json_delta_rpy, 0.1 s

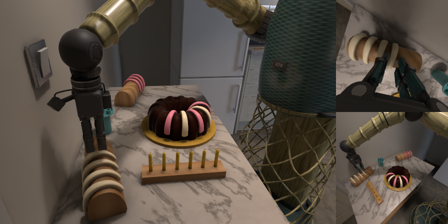R 938 26 130, 1 -1 -100, -16 -99 1, 26. Base. Camera 1012 528 462, -44 -77 -46, -87 49 2

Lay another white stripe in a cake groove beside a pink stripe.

{"arm": {"position": {"x": -0.8, "y": -0.1, "z": -6.4}}}
